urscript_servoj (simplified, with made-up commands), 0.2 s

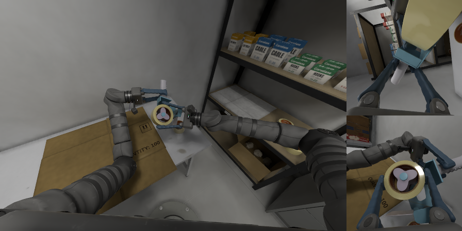R joints 66 41 -90 109 -20 8 -125, 507 82 249, 23 96 -14, 87 -14 47, 113. L joints 32 -5 18 92 -148 120 149, 610 81 301, 27 -96 -8, 33 17 -93, 27. Camera 100 4 677, 69 4 -72, 5 -100 0
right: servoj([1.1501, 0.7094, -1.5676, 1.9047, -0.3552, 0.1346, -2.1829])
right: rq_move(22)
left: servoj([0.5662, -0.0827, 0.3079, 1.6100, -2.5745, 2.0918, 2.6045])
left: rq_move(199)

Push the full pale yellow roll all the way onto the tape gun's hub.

right: servoj([1.1394, 0.6950, -1.5653, 1.8762, -0.3551, 0.1497, -2.1846])
right: rq_move(69)
left: servoj([0.5654, -0.1080, 0.3170, 1.6326, -2.5840, 2.1055, 2.6787])
left: rq_move(255)
